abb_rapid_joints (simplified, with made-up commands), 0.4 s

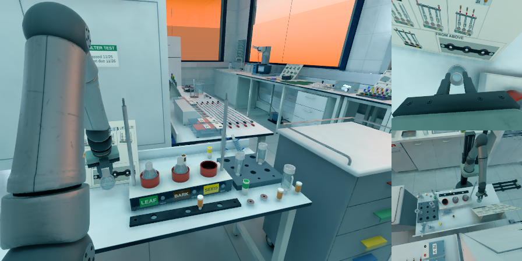R joints 7 26 8 120 5 15 -19, 548 22 116, 33 9 -94, 26 -97 0, 28. Torso joints 466. Base. Camera -201 -156 569, 90 -25 -36, -26 -97 1
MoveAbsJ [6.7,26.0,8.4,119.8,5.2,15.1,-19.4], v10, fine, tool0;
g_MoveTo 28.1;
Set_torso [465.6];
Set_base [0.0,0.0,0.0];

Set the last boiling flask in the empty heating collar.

MoveAbsJ [6.6,11.1,5.5,130.1,6.5,19.1,-14.6], v300, fine, tool0;
g_MoveTo 0.0;
